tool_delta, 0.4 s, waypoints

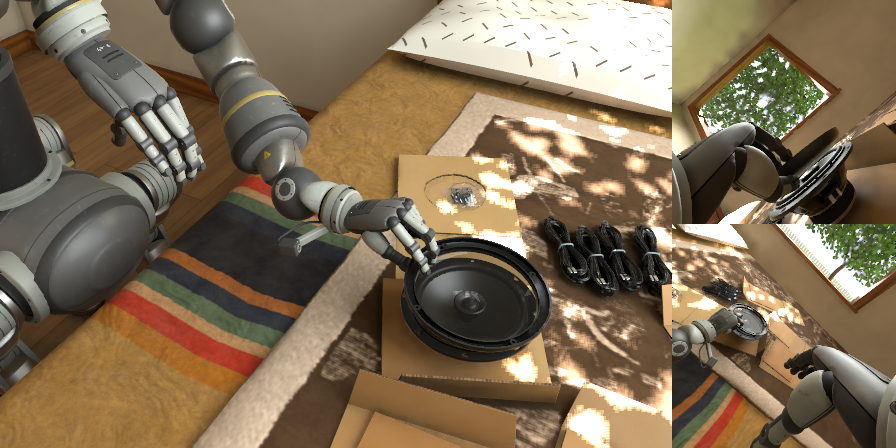R -184 346 518, 0 100 0, 87 0 -49, 81, tips 13 -10 103, 18 89 104, 3 90 105, -11 90 102, -24 88 86. L 99 540 549, 69 56 -47, -46 83 31, 7, tips 13 -26 104, 20 -46 105, 2 -46 104, -9 -37 47, -19 -35 43. Camera 629, -1 65 76, 100 1 0

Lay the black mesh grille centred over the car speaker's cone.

R500500500 L500505492500500500538t500519499i499479500m502479501r500502506l500501505
